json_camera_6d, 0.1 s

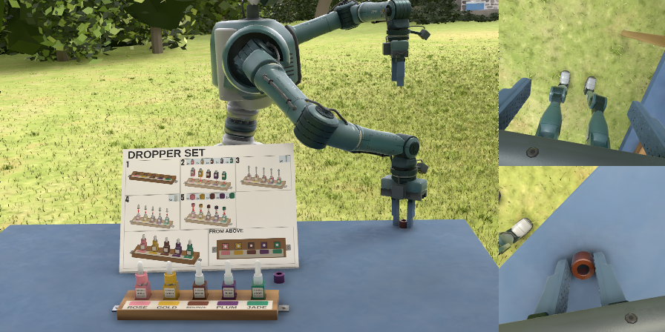R 411 150 1721, 4 97 25, 82 11 -56, 28. L 454 -265 1971, 4 97 25, -8 26 -96, 110. Base. Camera 612, -4 -97 -25
{"right": {"position": [0.411, 0.150, 1.721], "rotation": [0.568, -0.233, 0.789, 0.822, 0.110, -0.559], "gripper": 0.028}, "left": {"position": [0.454, -0.265, 1.971], "rotation": [0.996, -0.021, -0.092, -0.084, 0.255, -0.963], "gripper": 0.110}, "base": [0.000, 0.000, 0.000]}

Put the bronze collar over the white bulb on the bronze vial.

{"right": {"position": [0.411, 0.150, 1.721], "rotation": [0.568, -0.233, 0.789, 0.822, 0.110, -0.559], "gripper": 0.014}, "left": {"position": [0.454, -0.265, 1.971], "rotation": [0.996, -0.021, -0.092, -0.084, 0.255, -0.963], "gripper": 0.110}, "base": [0.000, 0.000, 0.000]}
